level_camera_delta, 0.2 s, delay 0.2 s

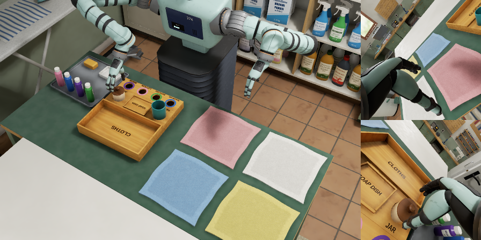R -293 1213 1310, -1 100 -3, -52 -3 -86, 72, tips 13 -3 105, 18 82 106, 3 82 105. L 261 1097 1159, 0 100 0, 53 0 85, 81, tips 13 10 103, 18 -89 104, 3 -89 105. Base. Camera 1333, -1 74 67, 100 2 0

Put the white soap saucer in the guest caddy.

R499497499500500500509t500496499i500504499m500504500 L500500500
